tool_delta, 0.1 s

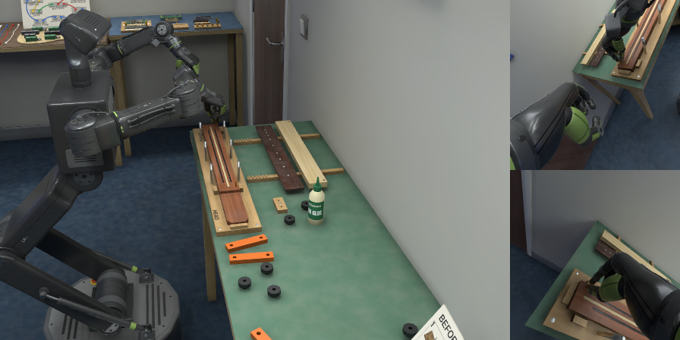R -150 845 1921, 3 100 8, 98 -4 20, 0, tips 15 38 125, 17 54 126, 7 44 68, -10 42 59, -22 41 54. L -269 764 2112, 0 100 0, -92 0 40, 6, tips 17 -32 107, 18 -62 108, 7 -44 74, -10 -40 66, -21 -39 60. Base. Camera 916, 0 48 87, 100 0 0

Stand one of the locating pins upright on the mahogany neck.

R500500501t501506499i501494498m500500500r500500500l500500499 L500500500500500500499t500499500i500500500m500500500r500500499l500500500 B500500500
